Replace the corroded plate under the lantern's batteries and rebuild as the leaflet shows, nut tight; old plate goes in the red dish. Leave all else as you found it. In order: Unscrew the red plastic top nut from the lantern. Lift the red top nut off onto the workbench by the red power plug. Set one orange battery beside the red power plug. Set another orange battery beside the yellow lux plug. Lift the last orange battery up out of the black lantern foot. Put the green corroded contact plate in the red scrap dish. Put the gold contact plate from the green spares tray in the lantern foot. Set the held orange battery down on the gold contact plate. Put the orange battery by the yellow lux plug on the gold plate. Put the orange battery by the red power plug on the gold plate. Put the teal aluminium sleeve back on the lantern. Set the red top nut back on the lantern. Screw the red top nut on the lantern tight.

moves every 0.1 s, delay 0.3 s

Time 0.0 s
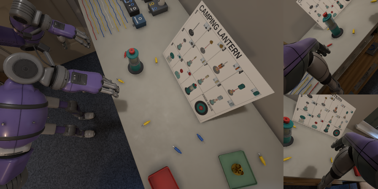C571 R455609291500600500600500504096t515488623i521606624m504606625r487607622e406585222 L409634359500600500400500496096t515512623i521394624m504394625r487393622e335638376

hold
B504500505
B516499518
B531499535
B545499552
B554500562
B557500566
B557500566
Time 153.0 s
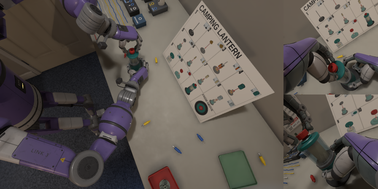C571 R480653343465538586592500538049t516515624i524579625m507579625r490543556e449610228 L480627344500600499412500452031t515476624i524431625m507430625r490460566e412572397

L500499500501439501500e522475447
L500499500501439500500t500495500i500505500m500504500
L500499500500440500500e513504455
L499501499500451501500t500495500i500505500m500504500e508501462
L500498499501476500500t500498500i500501500
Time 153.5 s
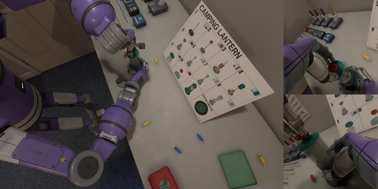C571 R480653343465537586592500538049t516515624i524579625m507579625r490543556e449610228 L480627344501600500504500400031t515476624i524431625m507430625r490460566e426567372

L500499500500505500500t501492498i499503499m500502499
L500501501500534500500t502482494i498509497m499507497r500500497e495498525
L500500501500551500500t502477492i498512496m499510496
L500500501500558500500t502476491i498512496r500500497
L500500501500561500500t501478492r500500497
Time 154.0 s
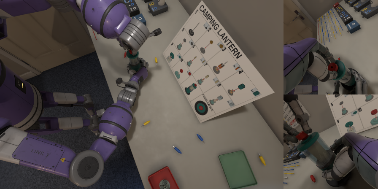C571 R480653343465537586592500538049t516515624i524579625m507579625r490543556e449610228 L480627344500600500545500411021t515471624i524435625m507435625r490460566e429567359

L500499501500562500500t501477492i499513496m500509497r500500497
L500500501500561500500t501478492
L500500501500561500500t501479493i499512497m500508497r500499497e472491546
L500500501499562501500t501481493i498509497m500507497
L500500500499561501500t500483495i498508498m500506498r500499497e468498540
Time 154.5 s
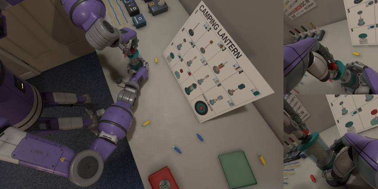C571 R480653343465537586592500538049t516515624i524579625m507579625r490543556e449610228 L479627344500600500444500417018t516469624i524437625m506437624r490460560e422562380

L501500500499558500500t500485495i498507497m500505498r500499498
L501500500499549499500t500487496i499507498
L500500500499544500500m500504498r500499499e486501514
L500500500499540500500r500499499
L501499500499538500500t500486496i499508498m500506498
